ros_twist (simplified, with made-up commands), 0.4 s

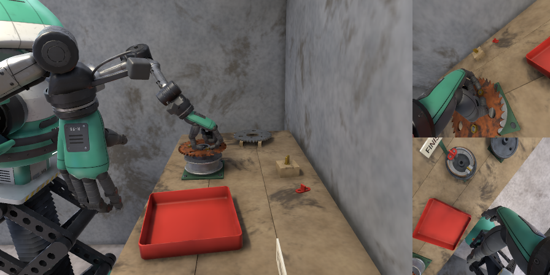R 451 -336 1046, 1 75 -67, -1 -67 -75, 96, tips 15 -12 123, 21 106 124, 4 106 125, -13 107 122, -28 104 102. L 563 96 908, 0 1 -100, -100 -8 0, 10, tips 18 -29 106, 18 -65 108, 6 -43 73, -10 -41 64, -22 -40 57. Base. Camera 654 -775 1249, -10 94 -32, 99 8 -7

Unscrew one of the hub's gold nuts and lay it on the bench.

right_twist: {linear: {x: 0.000, y: 0.000, z: 0.000}, angular: {x: 0.00, y: 0.00, z: 0.00}}
right_gripper: {position: 0.096}
right_thumb: {thumb_x: 0.000, thumb_y: 0.000, thumb_z: 0.000}
right_index: {index_x: 0.000, index_y: 0.000, index_z: 0.000}
right_middle: {middle_x: 0.000, middle_y: 0.000, middle_z: 0.000}
right_ring: {ring_x: 0.000, ring_y: 0.000, ring_z: 0.000}
right_little: {little_x: 0.000, little_y: 0.000, little_z: 0.000}
left_twist: {linear: {x: 0.003, y: -0.002, z: 0.000}, angular: {x: 0.01, y: 0.01, z: -1.64}}
left_gripper: {position: 0.010}
left_thumb: {thumb_x: 0.000, thumb_y: 0.000, thumb_z: 0.000}
left_index: {index_x: 0.000, index_y: 0.000, index_z: 0.000}
left_middle: {middle_x: 0.000, middle_y: 0.002, middle_z: 0.003}
left_ring: {ring_x: 0.000, ring_y: 0.000, ring_z: 0.004}
left_little: {little_x: 0.002, little_y: 0.002, little_z: 0.002}
cmd_vel: {linear: {x: 0.000, y: 0.000}, angular: {z: 0.000}}
